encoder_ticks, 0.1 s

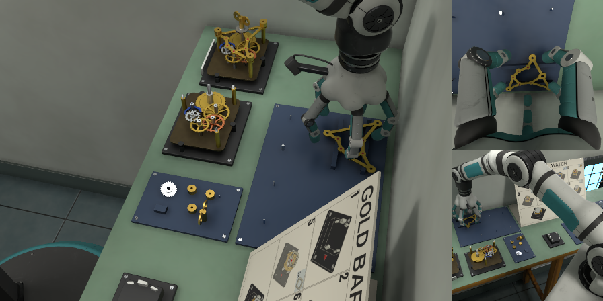R joints 9 65 59 0 56 -10, 747 -113 48, 0 0 -100, 100 1 0, 91, tips 0 -56 147, 49 -16 146, 31 42 147, -31 42 146, -50 -17 147. Torso joints 768. Base. Camera 421 -609 711, 14 61 -78, 95 -30 -6
2154,2787,2717,2046,2688,1939,91,0,-56,147,49,-16,146,31,42,147,-31,42,146,-50,-17,147,768,0,0,2048

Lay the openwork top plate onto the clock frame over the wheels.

2154,2791,2713,2046,2689,1936,89,0,-54,147,48,-16,146,30,41,147,-30,41,146,-48,-16,147,768,0,0,2048
